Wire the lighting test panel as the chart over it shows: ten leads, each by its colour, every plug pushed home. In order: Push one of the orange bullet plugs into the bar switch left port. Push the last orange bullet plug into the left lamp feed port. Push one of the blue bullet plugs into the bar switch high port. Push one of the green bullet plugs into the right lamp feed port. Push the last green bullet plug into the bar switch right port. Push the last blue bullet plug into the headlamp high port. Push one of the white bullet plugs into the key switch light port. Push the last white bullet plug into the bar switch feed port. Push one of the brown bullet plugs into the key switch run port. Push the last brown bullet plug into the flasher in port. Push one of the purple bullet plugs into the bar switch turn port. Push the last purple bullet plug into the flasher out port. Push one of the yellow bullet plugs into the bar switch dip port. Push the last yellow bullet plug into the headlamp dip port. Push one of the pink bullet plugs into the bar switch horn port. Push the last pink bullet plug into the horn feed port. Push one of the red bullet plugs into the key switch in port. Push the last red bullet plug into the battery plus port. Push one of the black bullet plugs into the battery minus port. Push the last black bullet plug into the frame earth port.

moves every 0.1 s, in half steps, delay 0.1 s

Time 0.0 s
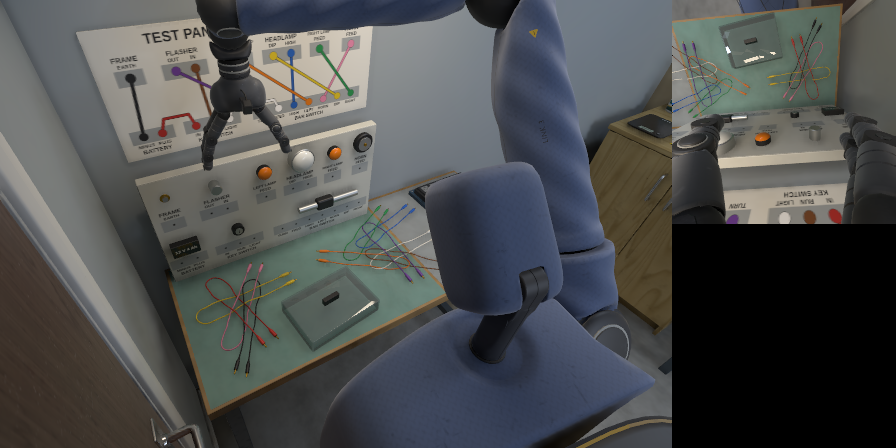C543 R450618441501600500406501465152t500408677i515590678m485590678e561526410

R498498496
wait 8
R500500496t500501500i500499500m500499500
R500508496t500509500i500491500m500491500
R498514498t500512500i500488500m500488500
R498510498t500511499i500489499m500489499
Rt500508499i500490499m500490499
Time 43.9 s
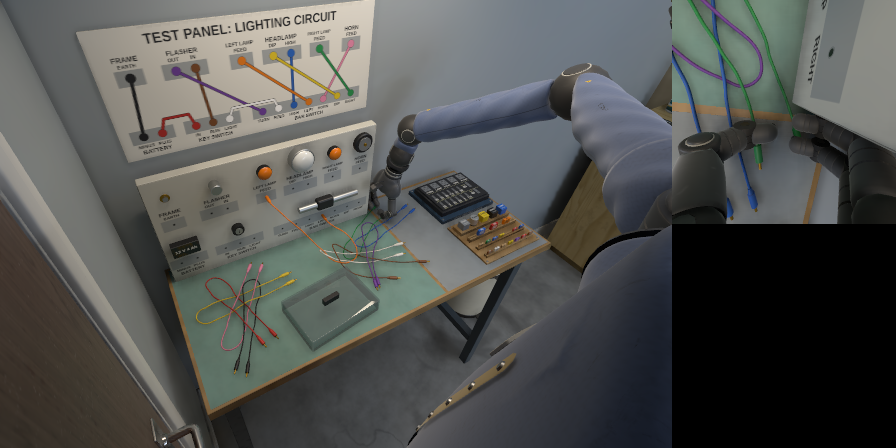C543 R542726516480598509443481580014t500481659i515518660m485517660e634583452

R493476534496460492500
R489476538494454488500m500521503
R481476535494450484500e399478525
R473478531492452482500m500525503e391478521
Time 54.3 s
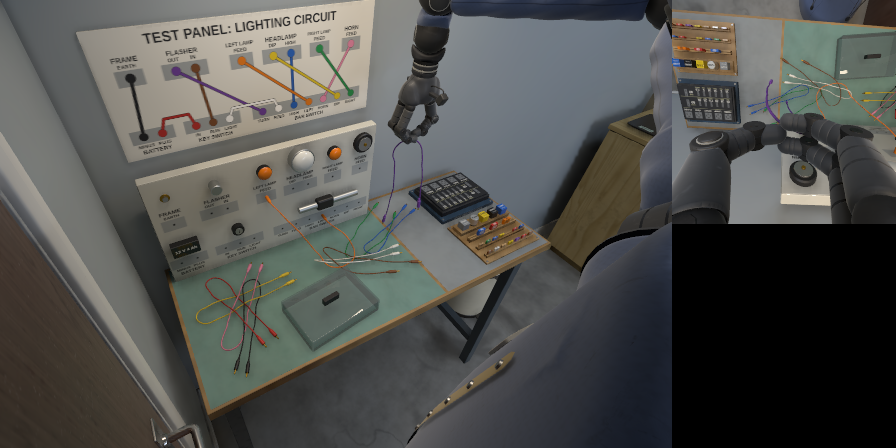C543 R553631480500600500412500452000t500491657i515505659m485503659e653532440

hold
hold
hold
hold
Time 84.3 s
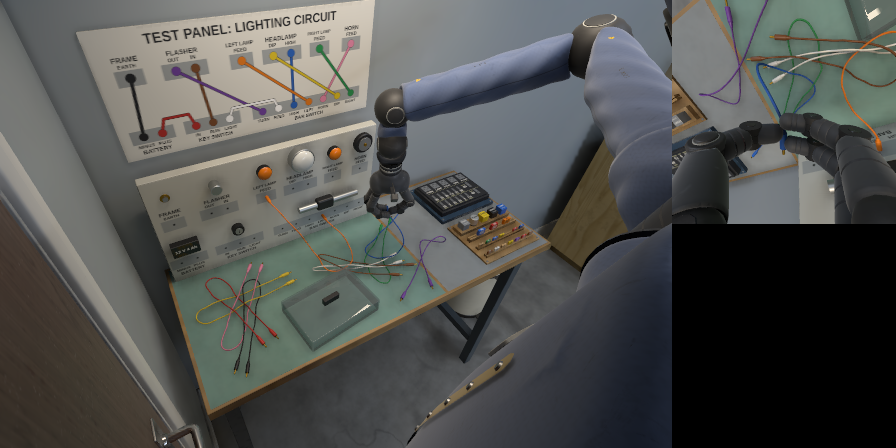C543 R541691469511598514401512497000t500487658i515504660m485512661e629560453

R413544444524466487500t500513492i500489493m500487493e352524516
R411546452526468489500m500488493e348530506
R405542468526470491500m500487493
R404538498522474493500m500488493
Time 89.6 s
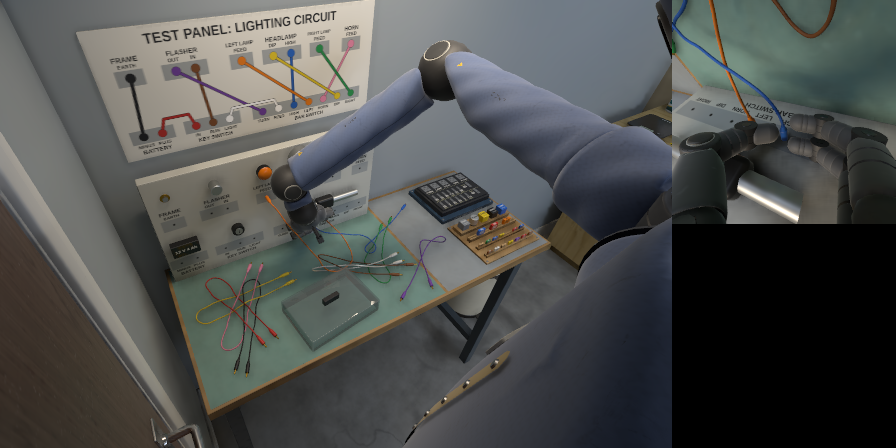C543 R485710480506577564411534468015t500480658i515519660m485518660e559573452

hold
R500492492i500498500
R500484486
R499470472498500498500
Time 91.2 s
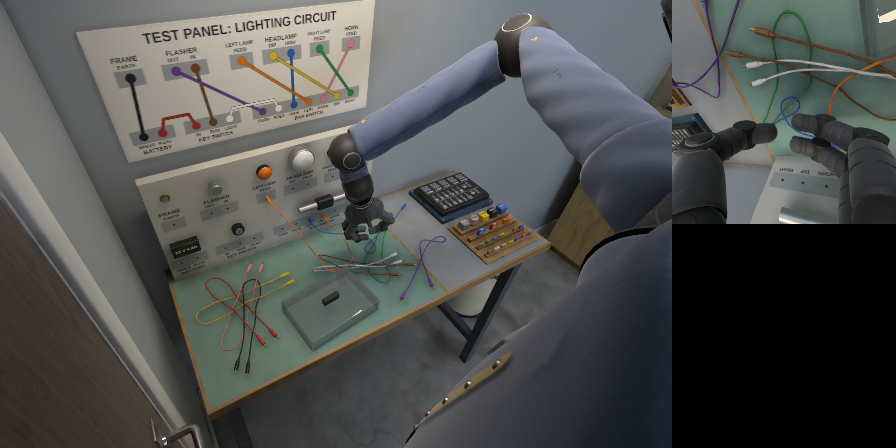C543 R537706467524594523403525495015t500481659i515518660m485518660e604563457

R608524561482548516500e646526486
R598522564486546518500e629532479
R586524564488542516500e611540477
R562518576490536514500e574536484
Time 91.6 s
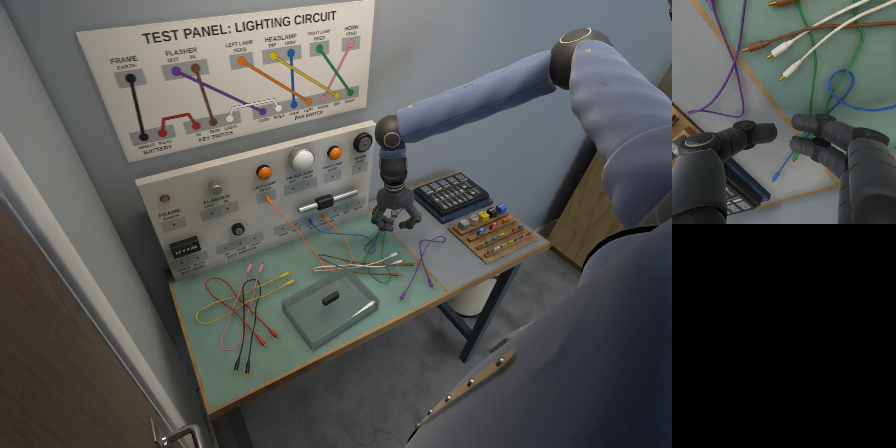C543 R559712481516599504405514527015t500481659i515518660m485518660e633570453

R532510595494532514500e528520493
R509514606496526512500e490520502
R493512612498520510500e462524511
R490514594500516506500e452524511
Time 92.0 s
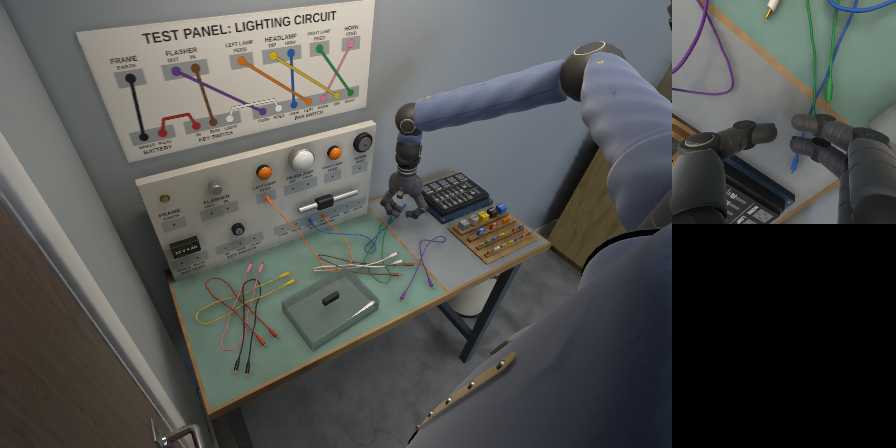C543 R562716501508600498411508545015t500481659i515518660m485518660e636572452

R492522564502512504500
R495524534502506504500
R498518508
R498508498
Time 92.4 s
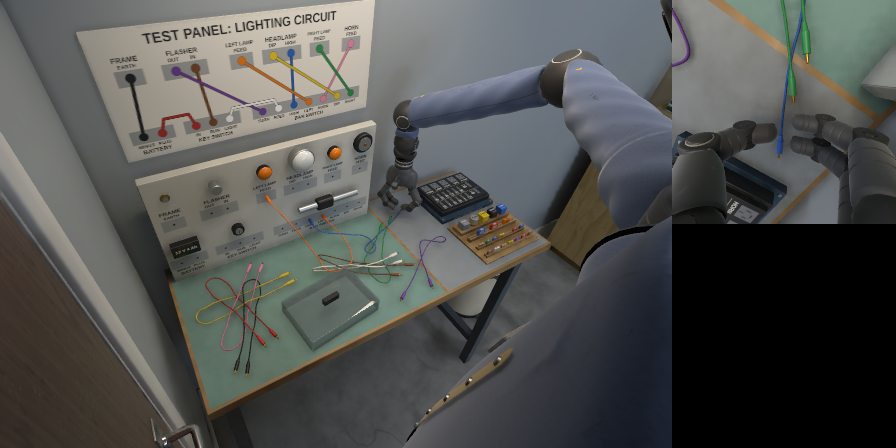C543 R561721514504600496415506552015t500481659i515518660m485518660e628577454

hold
hold
hold
R502506496500504500500
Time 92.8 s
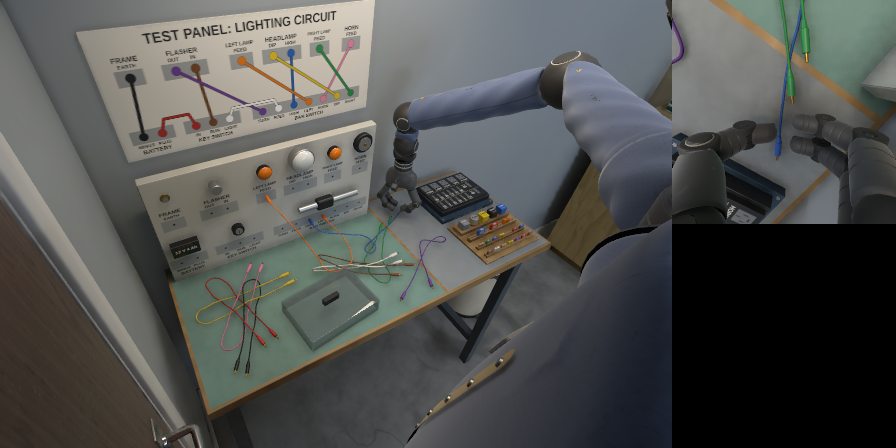C543 R561722514504600497414505551015t500481659i515518660m485518660e628578454

R506516494500506500500
R508520492502508500500
R510516488502508500500
R517508472500510500500
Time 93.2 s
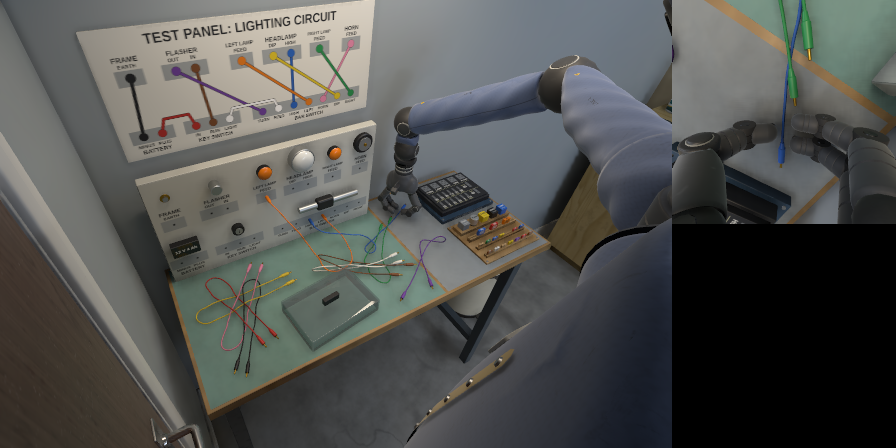C543 R563726513504600497417505556015t500481659i515518660m485518660e629581454

R525500455500514500500
R531498447500516500500
R531496447500516500500e544498487
R531496447500514500500e540498489
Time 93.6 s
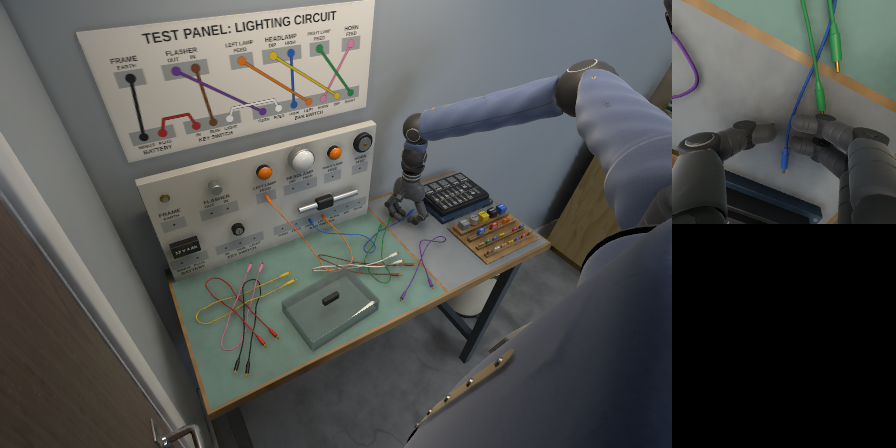C543 R568727504504600497423505564015t500481659i515518660m485518660e637581451

R529496447500514500500e544500485
R529496451498514500500
R525492459498514500500
R509482478
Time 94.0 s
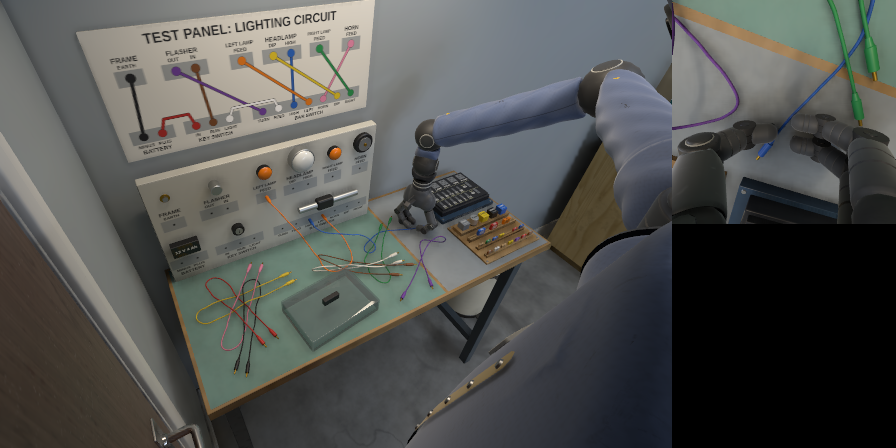C543 R575727493504600497431505572015t500481659i515518660m485518660e648580448

R492472496500500500500
R462470499500486500500
R438474494502472502500
R424478492502464502500e448494519
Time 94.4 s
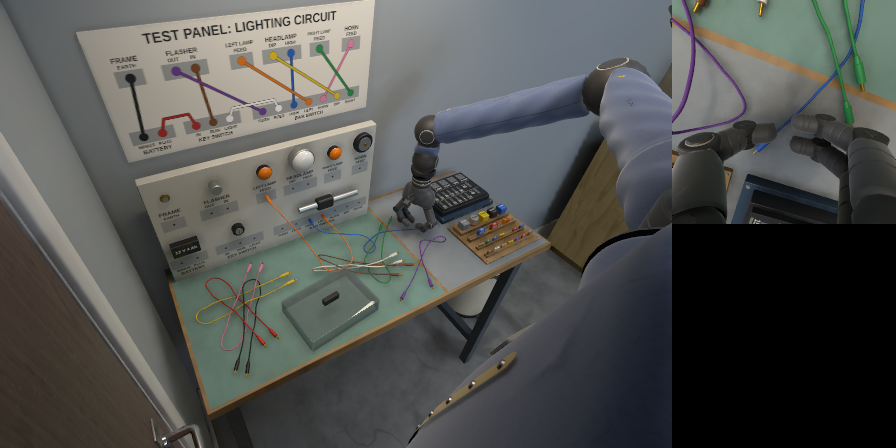C543 R570722492503600497427504568015t500481659i515518660m485518660e649578447

R420484492502462502500e439494522
R416496494502462504500e436498520
R418504496502464504500e432508520
R432508498502470502500e438508516
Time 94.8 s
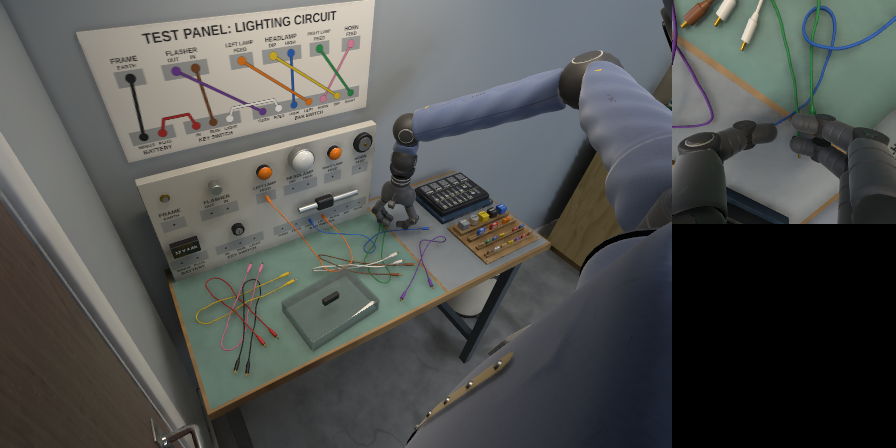C543 R550721491501600499409501542015t500481659i515518660m485518660e633577453

R448506497502476502500
R472500497
R492498496500496502500
hold
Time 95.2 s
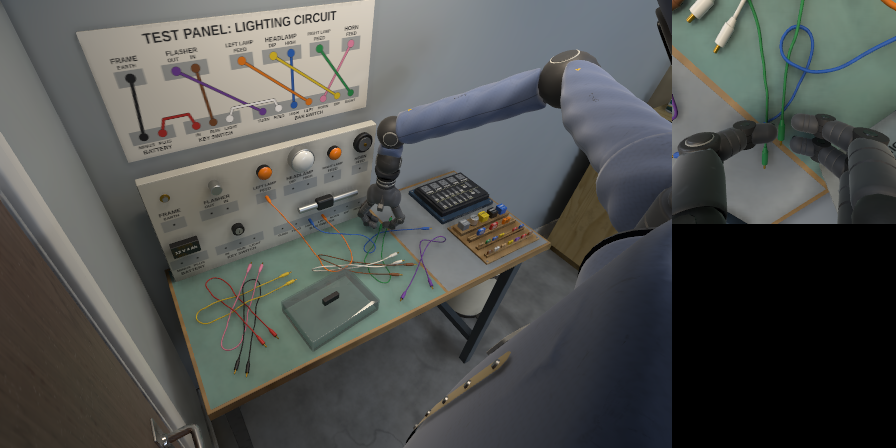C543 R542722491500600500405500531015t500481659i515518660m485518660e627577454

hold
R502500504504500500500
R502504512506500498500
R504506514506500498500
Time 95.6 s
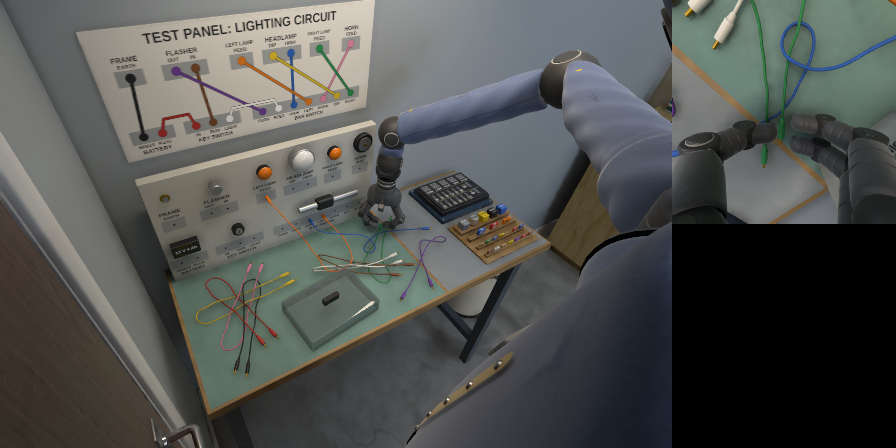C543 R543723492500600501405500531015t500481659i515518660m485518660e628578454

R504506514506500498500
R504512506
R500516498504500500500
R498512490
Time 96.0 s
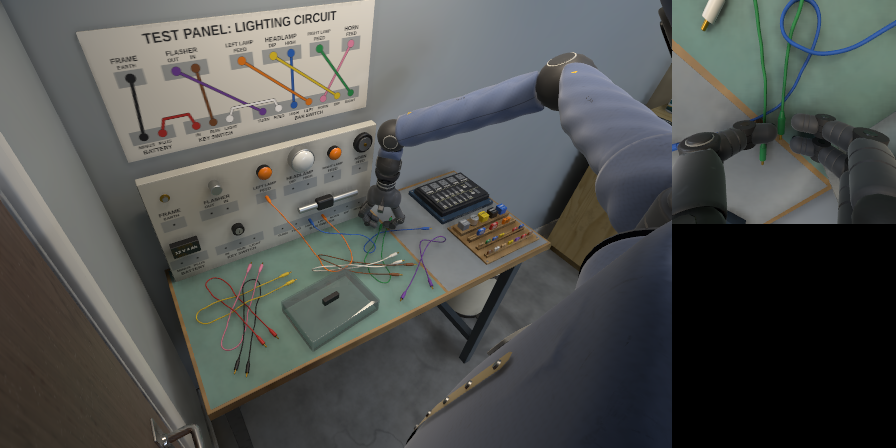C543 R544726495502600504405500531015t500481659i515518660m485518660e626579454

R496502482
R493496478
R493498476
R498500486
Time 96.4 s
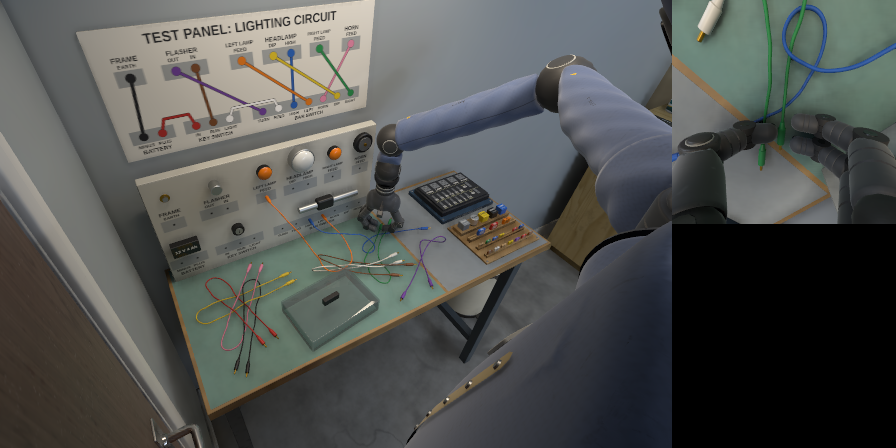C543 R543727492502600506405500531015t500481658i515518660m485518660e626580454

R502502496
R504504498
R506504500
R504504500t500504501i500496501m500495500
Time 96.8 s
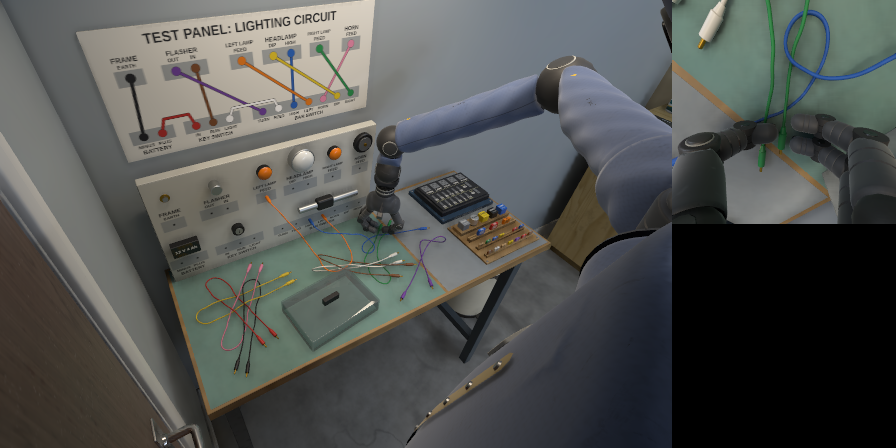C543 R543727491502600505405500531014t500482658i515517659m485518660e627581454

Ri500496501
R502504498i500496501m500495500
Rt500498501i500496501m500495500
Ri500496501m500495500
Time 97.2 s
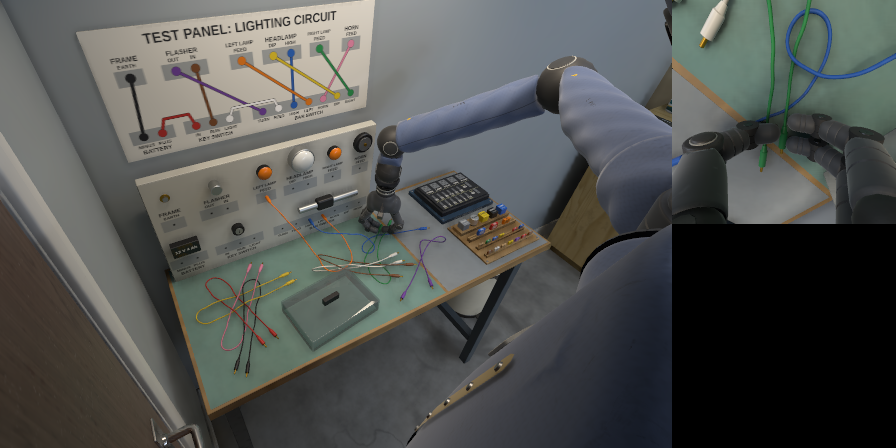C543 R543727491502600505405500531006t500484658i515512660m485513660e627581454

Ri500496501m500495500
Ri500496501m500495500
Ri500496501m500500499
Ri500496500
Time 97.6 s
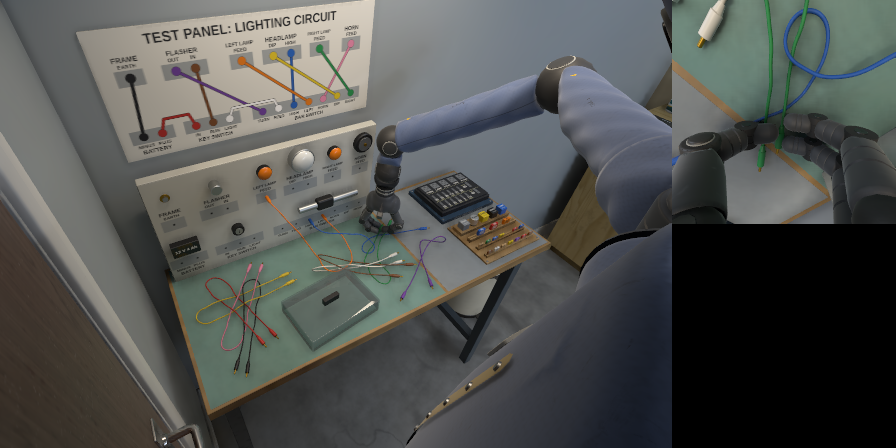C543 R543727491502600505405500531004t500482658i515508660m485508661e626581454

Ri500495500
Rt500501500i500499500
Rt500504499i500499499m500497499
hold
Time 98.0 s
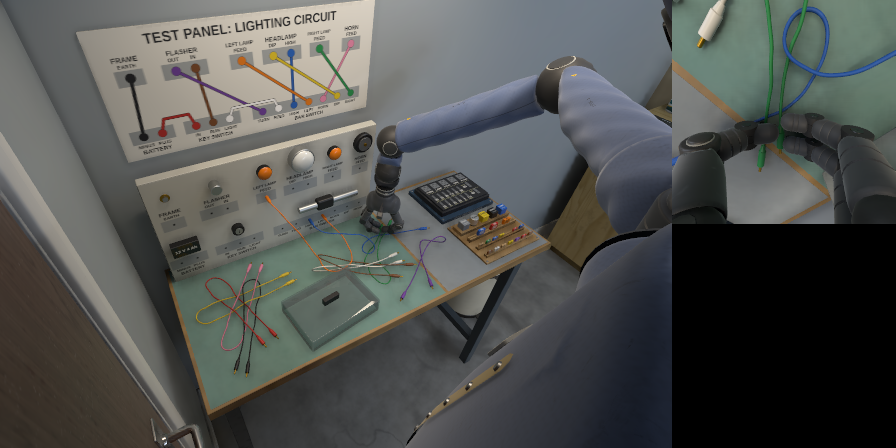C543 R543727491502600505405500531002t500483658i515506659m485510660e627581454

hold
R502504498
hold
hold
R502498498
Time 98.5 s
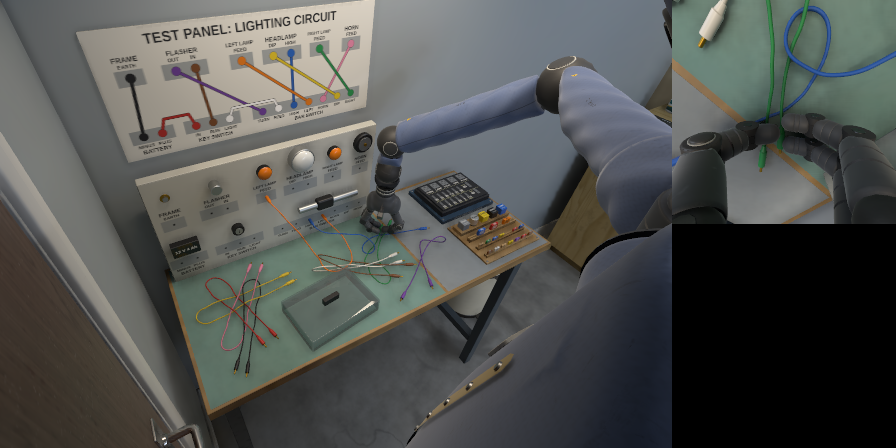C543 R543728491502600505405500531001t500484657i515506659m485509660e627581454

R502490498500498500500e494494502
R500470492
R498448484502496500500
R497432460506486498500t500503499i500497499m500497499
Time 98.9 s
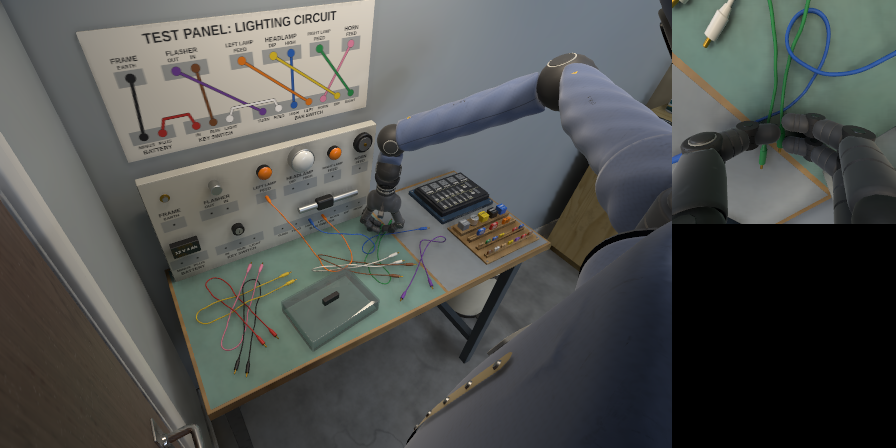C543 R543725491502600505405500530001t500484658i515507659m485509660e627578454

R494422436510478498500t500504499m500496499
R490424418514472498500t500504498m500496498e524462495
R486428412516466498500t500505498i500496498m500495498e518464496
R472424421518460498500t500506497m500494497e506466498
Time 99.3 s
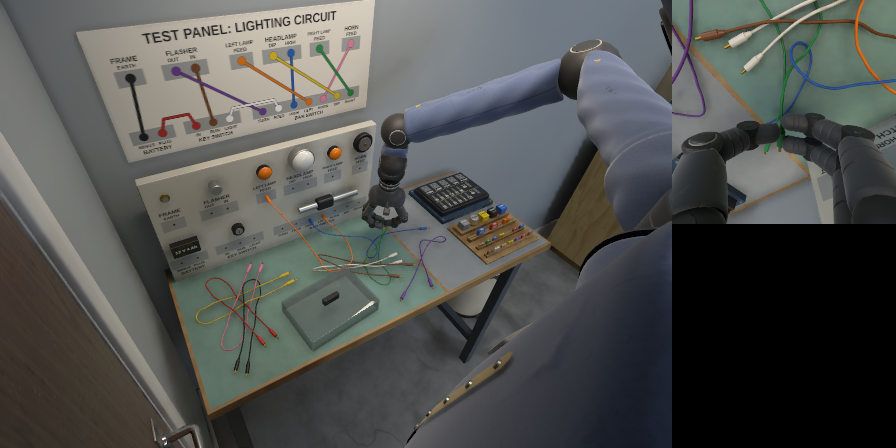C543 R542710479501599513401499515001t500484658i515506660m485509660e634570452

R458422439520458497500i500495498e494466500
R443422467520460499500t500507497m500493497e484468502
R430424494518462502500i500494497e484470502
R423432522514464504500t500508496m500492496e480472503
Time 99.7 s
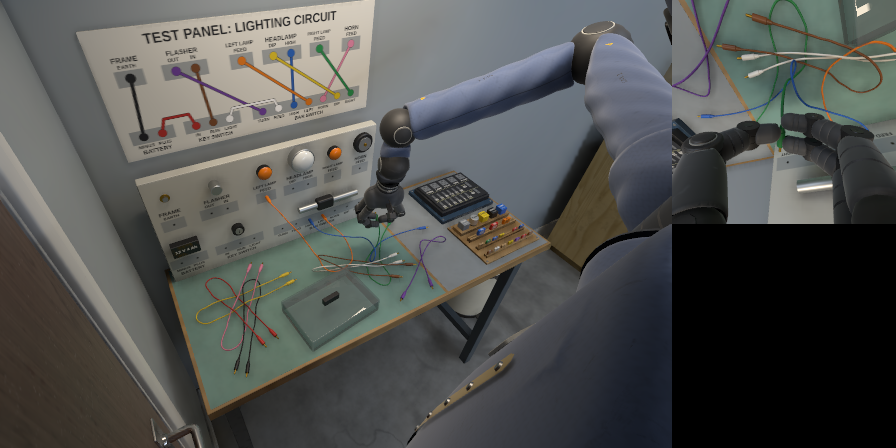C543 R531691467494595529402500480000t500485659i515506660m485509661e632560453

R421438542514468504500t500509495i500493496
R423448550512474504500m500491495
R429456550510476506500i500493496
R445478545508484506500t500510495m500490495e488498502
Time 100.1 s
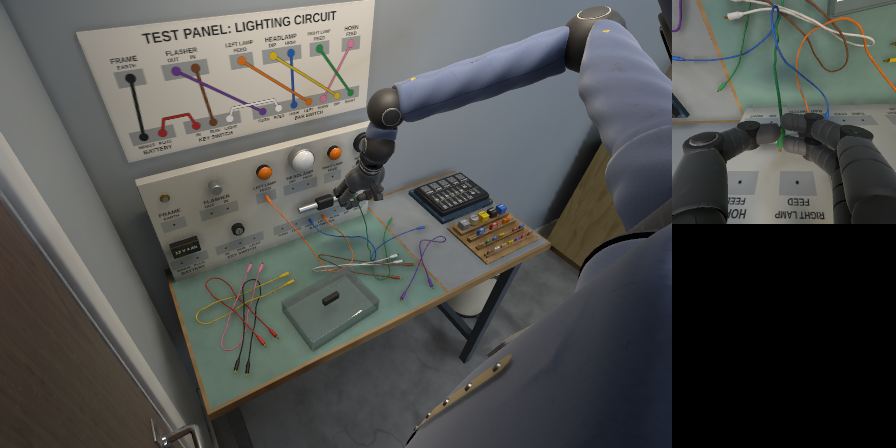C543 R515679475485592535408501460000t500485659i515505660m485509661e627556453

R461494539506492504500t500510494i500492495
R477504527502496502500
R488506514t500511494i500491495m500489494
R496502504t500512493i500491494m500488493
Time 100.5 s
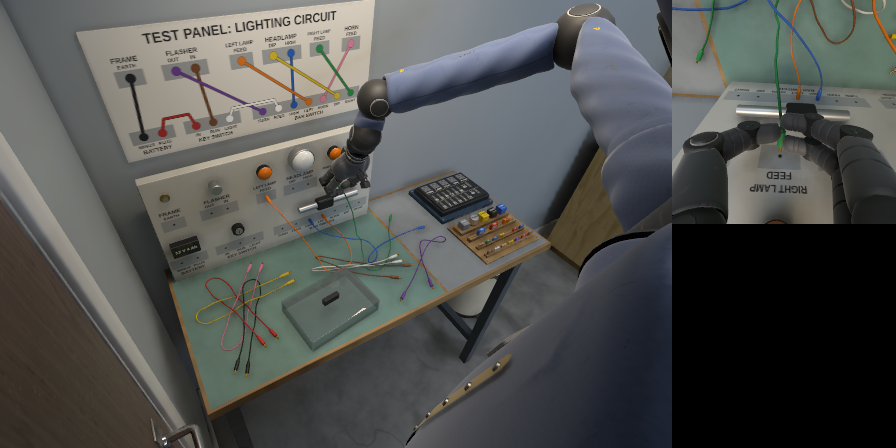C543 R506678485480591537412500452000t500485659i515505660m485509661e623557454

R500498498
hold
Rt500513492i500490494m500487493
hold
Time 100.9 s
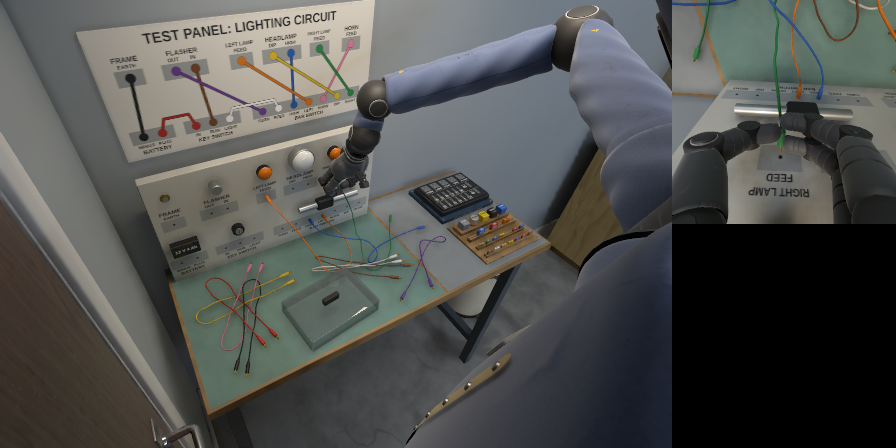C543 R506678486480591537412500452000t500485659i515505660m485509661e623557454

Rt500514491i500489493m500486492
hold
Rt500515490i500488492m500485491
hold
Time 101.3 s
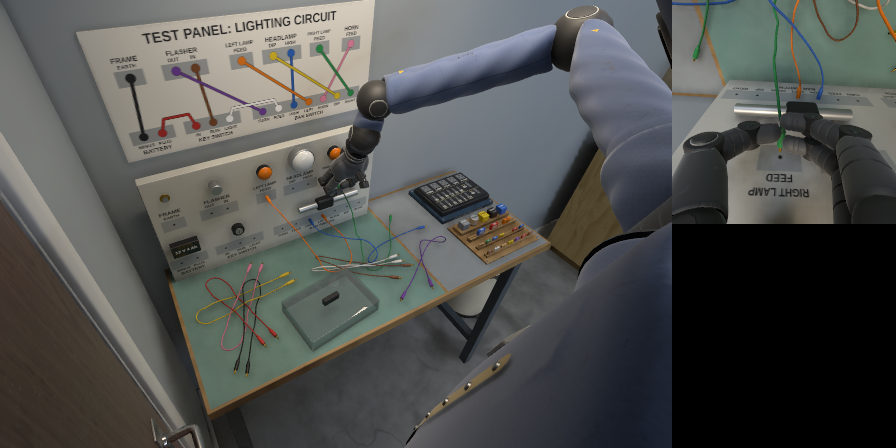C543 R505678486480591537412500452000t500485659i515504660m485509661e623557454

hold
Rt500517490i500488492m500484491
hold
Rt500517489i500487491m500483490
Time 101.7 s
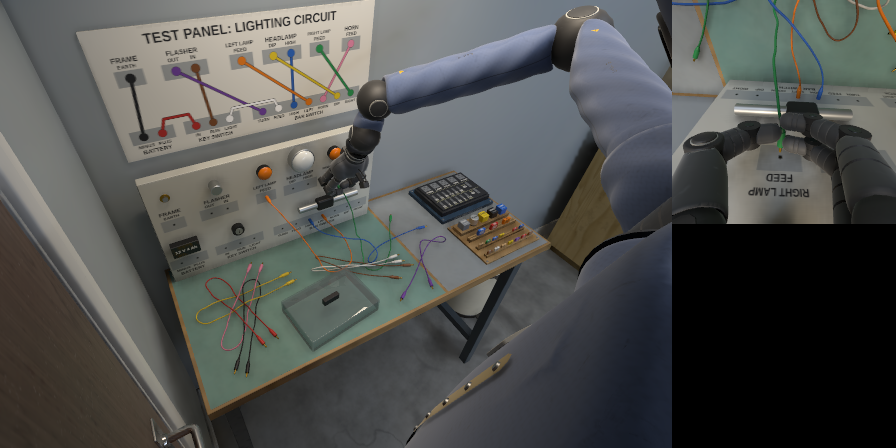C543 R505678486480591537412500452000t500486659i515504660m485509662e623557454

R494492504t500518488i500486490
R490488510
R490492508t500519488i500485490m500482489
R494498506
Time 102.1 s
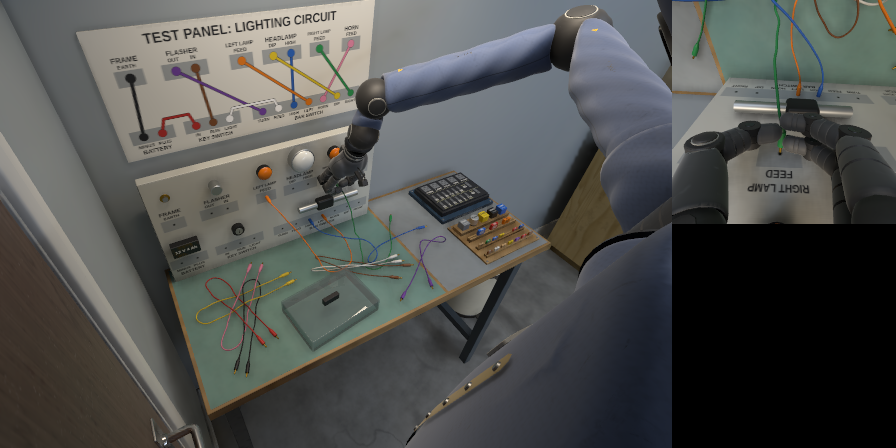C543 R504677487480591537412500452000t500486659i515504660m485509662e622557454

R496500506t500520487m500481488
R496500504t500520486i500484489m500480488
R494500504
R492498506
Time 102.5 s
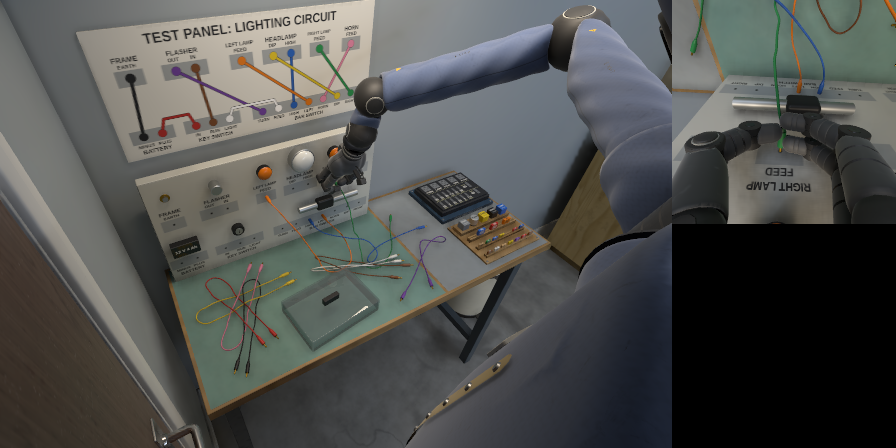C543 R504678488480591537412500452000t500486659i515504661m485509661e622557455

Rt500521485i500483487m500479487
R494498508
hold
R494496506t500522484i500482487m500478487
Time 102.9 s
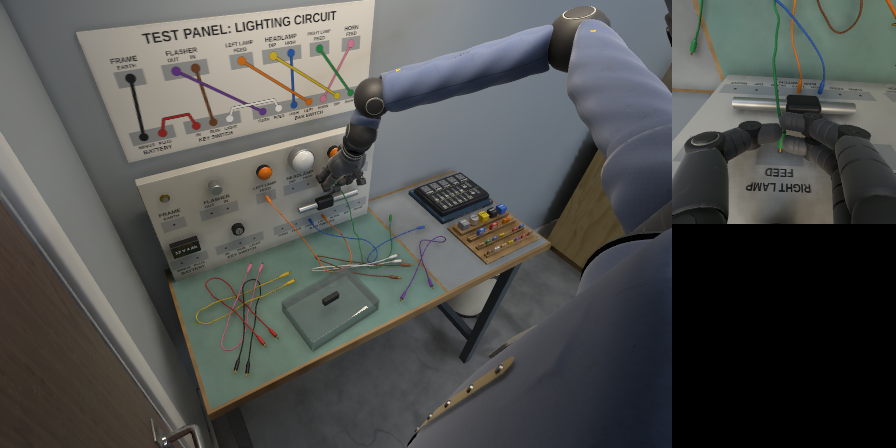C543 R504678489480591537412500452000t500486659i515504661m485509661e621557455

hold
R494494506502500500500
R494490504506502502500t500523483i500481486m500477486
R494486504508504506500
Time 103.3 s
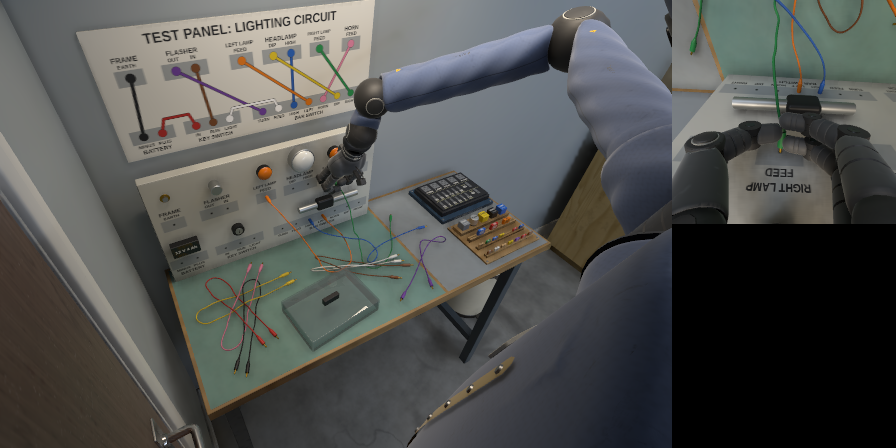C543 R504678489479590539412500452000t500486659i515503661m485509661e622557455

R494480504510504506500t500524482m500477485
R494474506512506506500e502496500
R490472508512508506500t500525481i500480485m500475483e498492500
R488476510508510504500e494494500
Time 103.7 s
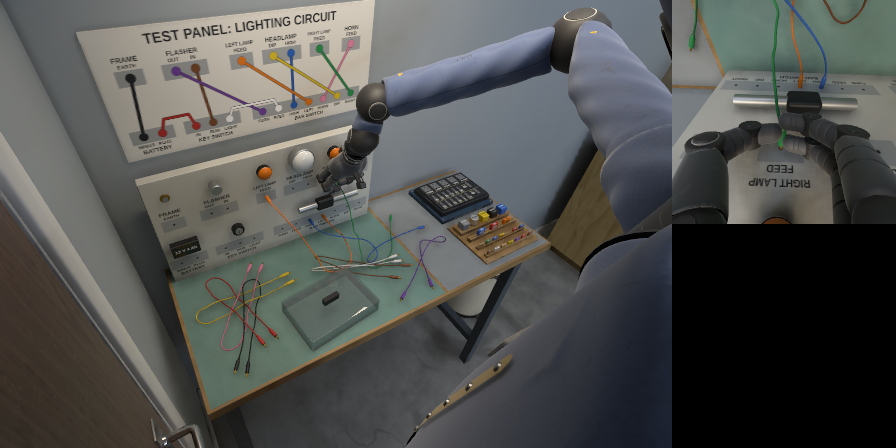C543 R504676489478586546410500456000t500486659i515502659m485510664e622557455

R484484512504508502500t500527480m500473481e484498502
R484494514500508500500
R482494516500508500500
R482494518502506502500
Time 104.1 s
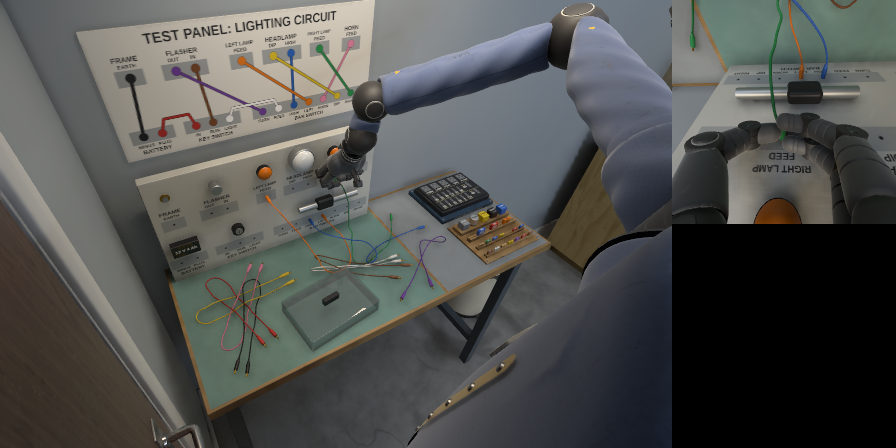C543 R503674490481585549407500462000t500485661i515500659m485509662e618556455

R482494518502502502500
R484494518
hold
hold
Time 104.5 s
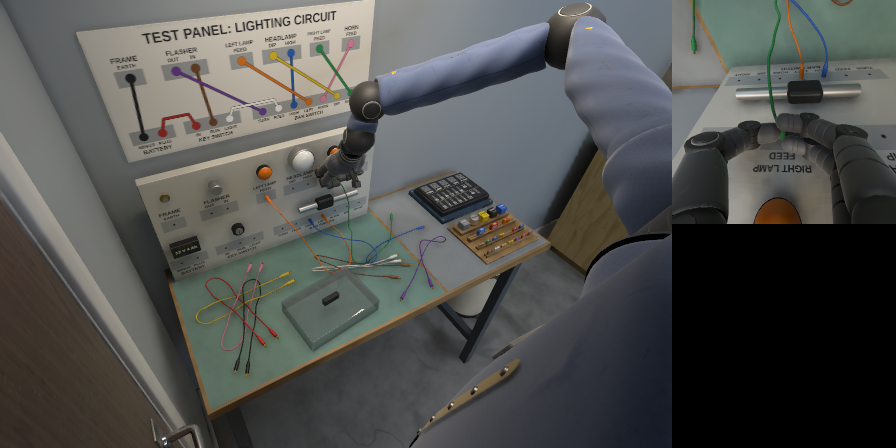C543 R503674490481585549407501464000t500485661i515500658m485509662e618556455

hold
hold
hold
hold
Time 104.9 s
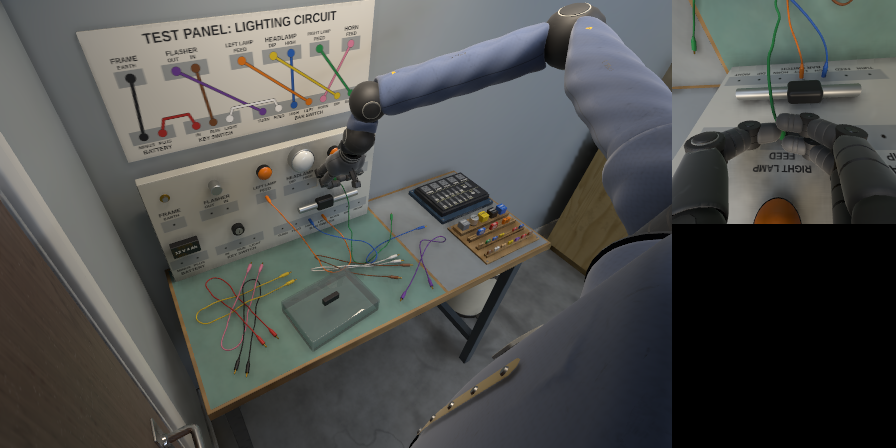C543 R503674490481585549407501464000t500485661i515500658m485508662e618556455

hold
hold
R492496508
R500496498t500528478i500483488m500475483
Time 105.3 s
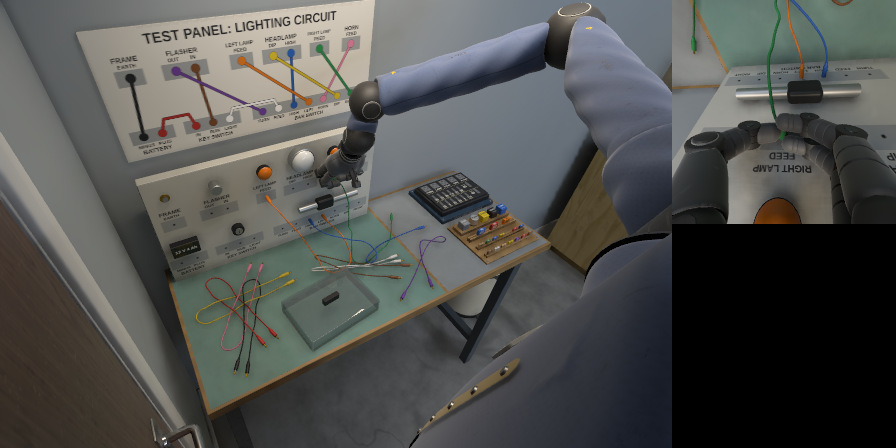C543 R503674490481585550407501464000t500485661i515500659m485508661e618556455

R500496496t500520484i500490492m500493494
Rt500506494i500504499m500509501
Rt500496499i500515502m500519504
Rt500494499i500516502m500519504
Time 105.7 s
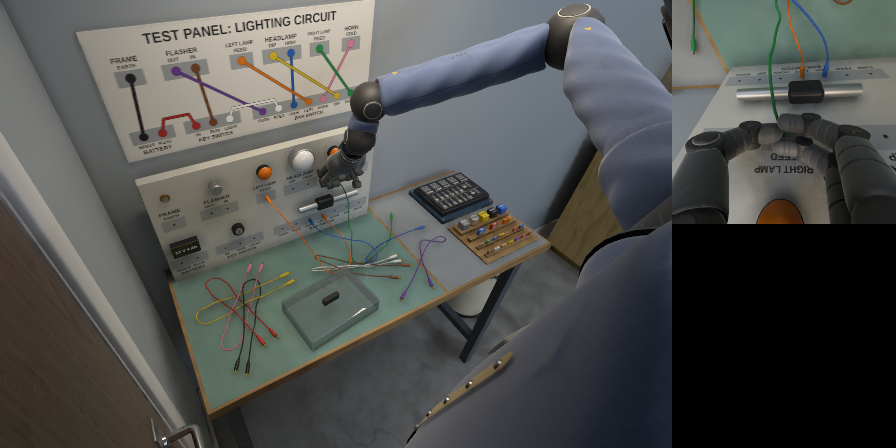C543 R503674490481585550407500464000t500486659i515505658m485500656e619556455

Rt500493499i500515502
Rt500497500i500506501m500506501
Ri500501501
Ri500498500
